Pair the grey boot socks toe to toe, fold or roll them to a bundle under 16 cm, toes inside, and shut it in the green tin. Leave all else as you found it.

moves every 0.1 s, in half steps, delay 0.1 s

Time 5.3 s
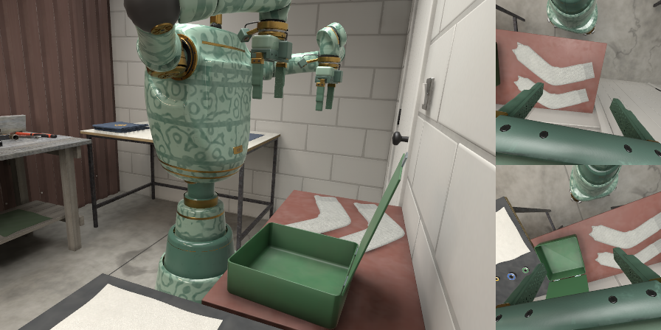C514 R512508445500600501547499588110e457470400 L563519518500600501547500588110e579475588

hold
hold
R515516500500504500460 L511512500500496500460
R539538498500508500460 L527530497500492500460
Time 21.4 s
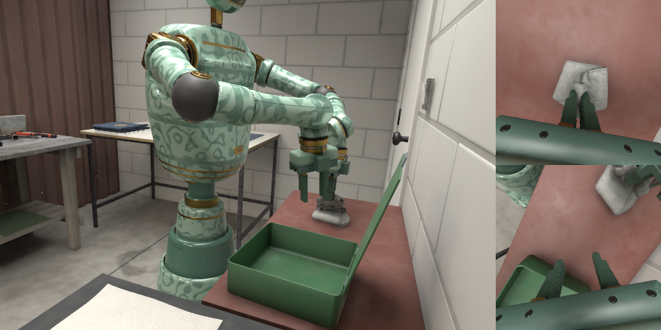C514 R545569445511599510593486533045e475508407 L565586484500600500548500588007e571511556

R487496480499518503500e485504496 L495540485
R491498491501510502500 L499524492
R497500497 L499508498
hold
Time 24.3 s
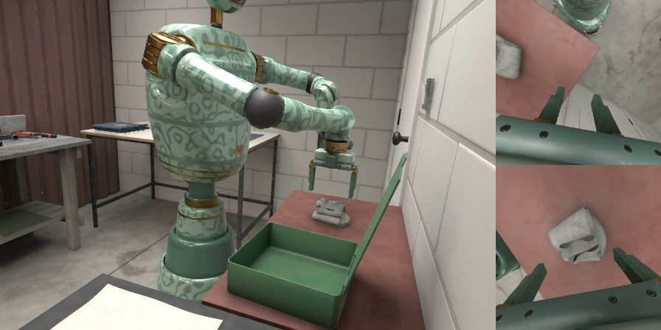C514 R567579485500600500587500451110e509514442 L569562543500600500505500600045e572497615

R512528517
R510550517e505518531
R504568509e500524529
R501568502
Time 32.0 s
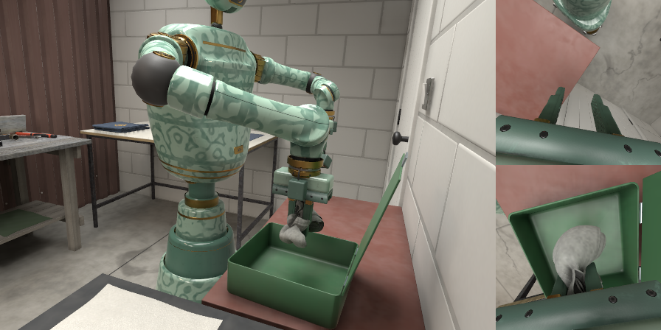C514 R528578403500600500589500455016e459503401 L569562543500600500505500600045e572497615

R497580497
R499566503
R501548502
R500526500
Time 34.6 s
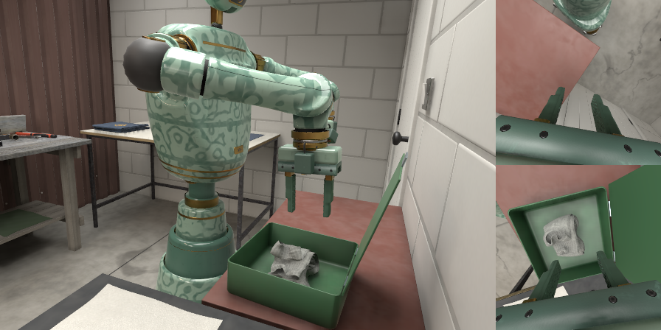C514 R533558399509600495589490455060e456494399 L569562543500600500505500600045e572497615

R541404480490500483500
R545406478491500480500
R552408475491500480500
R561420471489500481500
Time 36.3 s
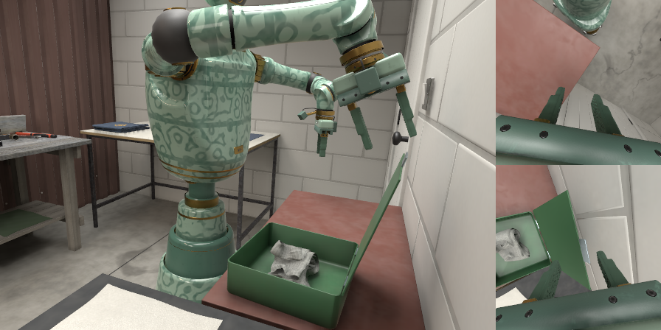C514 R560521385538591481581458459060e468483401 L569562543500600500505500600045e572497615

hold
R511522495
R522546490500502500500
R516554493
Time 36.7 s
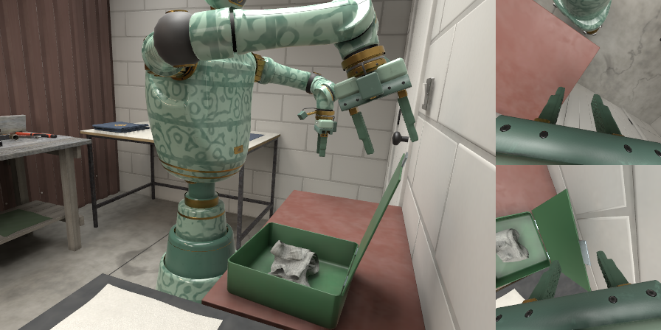C514 R562524384537591481581458459060e469483401 L569562543500600500505500600045e572497615

R502546499
R477524512
R456502524
R431490537504500498500
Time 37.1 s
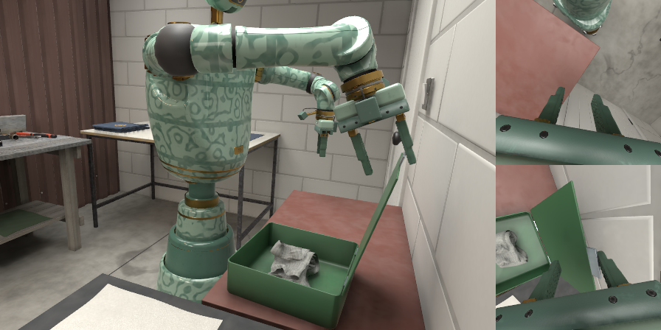C514 R560532385537591480580458458060e469488401 L569562543500600500505500600045e572497615

R414488547507498497500
R406496550511494495500
R404508551513494494500
R408528549510494493500
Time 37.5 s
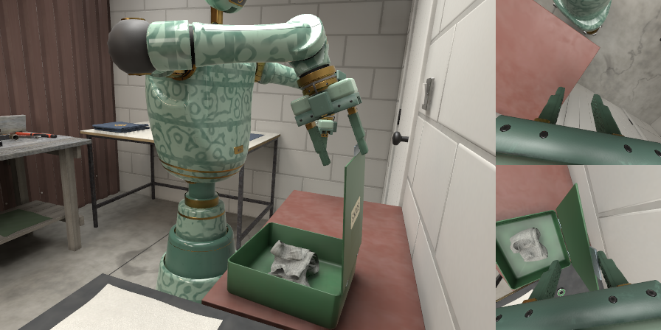C514 R540531396541590487580457458060e445488397 L569562543500600500505500600045e572497615

R414546547509494491500
R419560544507494490500
R426566541506496489500
R433574536504496489500
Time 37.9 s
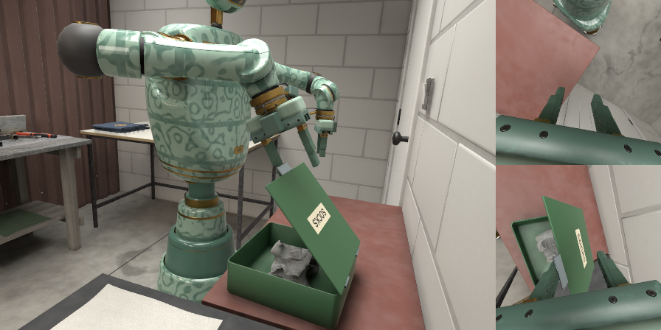C514 R523544405548587492578453459060e425490400 L569562543500600500505500600045e572497615

R438582534504494489500
R448588530504494489500
R457588526503496488500
R469582518502496490500
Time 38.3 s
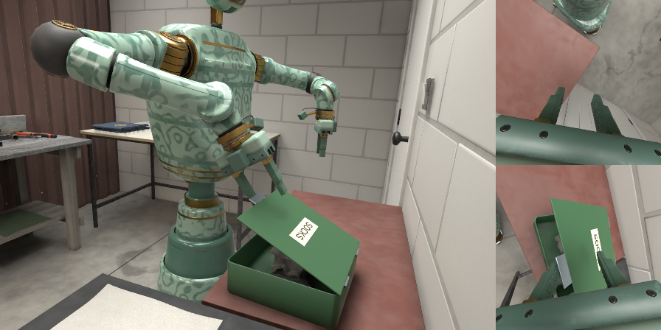C514 R512562411556583495575447461060e415490403 L569562543500600500505500600045e572497615

R478574514503496492500
R486566508499498494500
R490560507
R493550505499500498500
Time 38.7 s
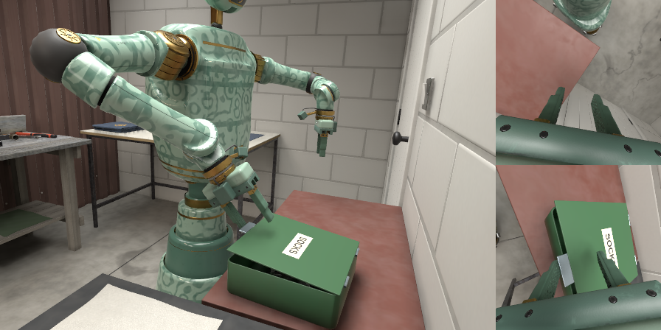C514 R508577413560580496573444462060e416494403 L569562543500600500505500600045e572497615

R496546502
R498542501
R500534500
R498522501
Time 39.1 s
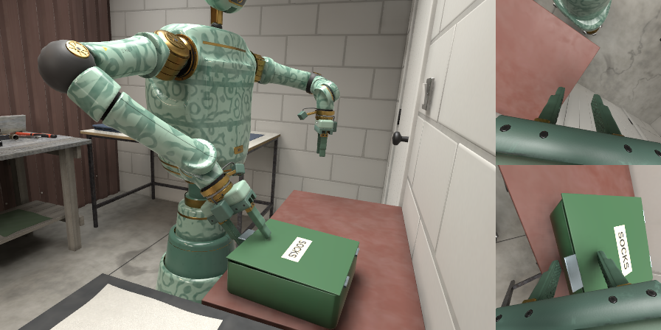C514 R508585413561579496573443462060e418497403 L569562543500600500505500600045e572497615

R500500500500500500500
hold
hold
hold
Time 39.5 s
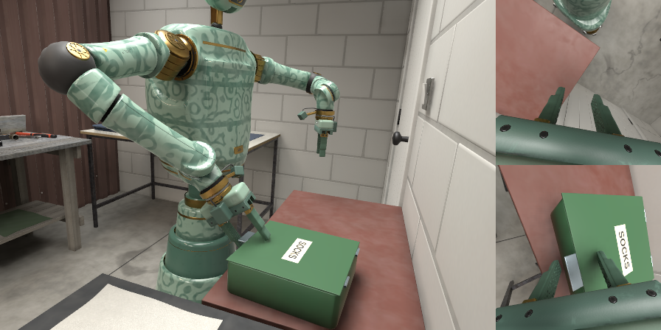C514 R508585413561579496572442462060e418498403 L569562543500600500505500600045e572497615

hold
hold
R495480502
R489456505501500502500
R484432507503500507500
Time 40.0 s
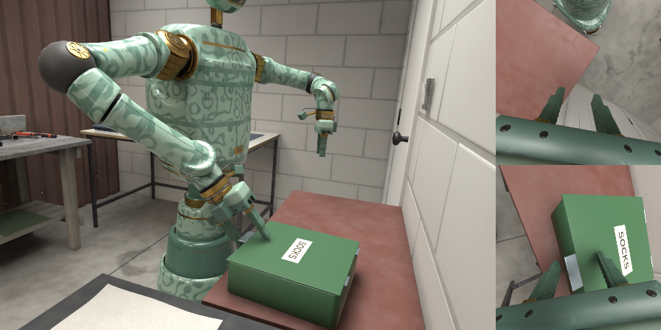C514 R507583414561579496573443462060e416495403 L569562543500600500505500600045e572497615

R480418509506500515500
R484412507511500524500
R492414506515500528500
R497430503513500525500
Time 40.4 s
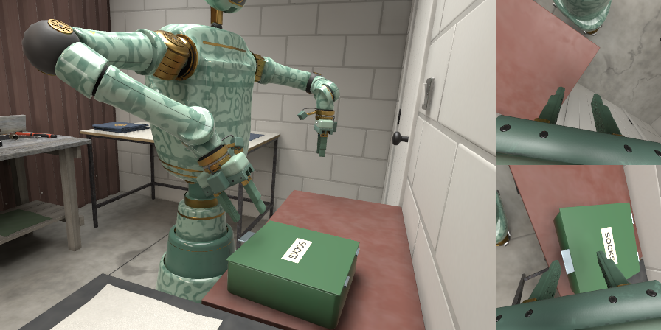C514 R504568415552585499578452459060e411488405 L569562543500600500505500600045e572497615

R499452503510498517500
R499474503
R498490501502500504500
hold
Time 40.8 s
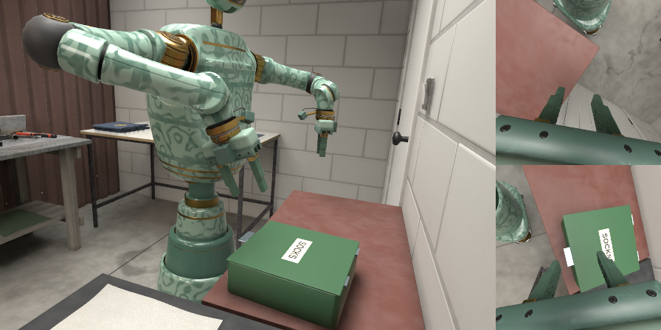C514 R503557416541591506584466457060e412487405 L569562543500600500505500600045e572497615

hold
hold
R500500500
hold
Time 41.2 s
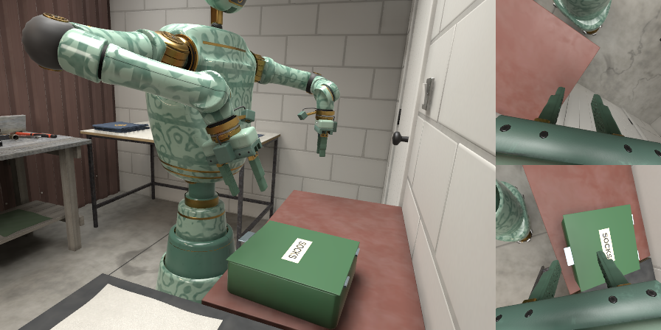C514 R503556416540591506584466457060e412487404 L569562543500600500505500600045e572497615

hold
hold
hold
hold
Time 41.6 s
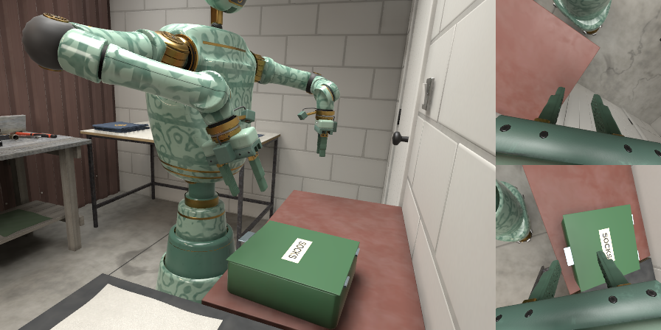C514 R503556416540591506584466457060e412487404 L569562543500600500505500600045e572497615

done
